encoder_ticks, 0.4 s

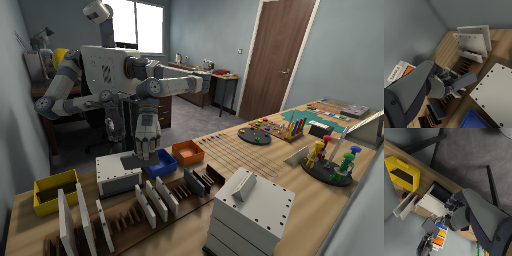R joints 51 -5 -90 111 5 -82 -117, 391 245 921, 72 69 1, 1 0 -100, 27, tips 15 25 125, 21 68 126, 4 68 126, -12 68 122, -28 71 109. L joints 68 84 -67 109 59 -68 54, 524 477 961, 0 0 -100, -91 -41 0, 6, tips 15 -37 125, 21 -58 126, 5 -58 126, -10 -40 66, -21 -39 59. Torso joints 661. Base. Camera 956 738 1314, -87 -21 -44, -27 96 8
2627,1993,1025,3306,2111,1118,716,27,15,25,125,21,68,126,4,68,126,-12,68,122,-28,71,109,2825,3003,1280,3286,2719,1275,2660,6,15,-37,125,21,-58,126,5,-58,126,-10,-40,66,-21,-39,59,661,0,0,2048

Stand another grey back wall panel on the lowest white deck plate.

2628,1992,1026,3308,2112,1116,716,27,14,26,125,21,68,126,4,68,126,-12,68,122,-28,71,109,2871,2877,1253,3326,2615,1046,2948,0,16,-44,123,21,-54,124,5,-56,125,-10,-40,66,-21,-39,59,659,0,0,2048
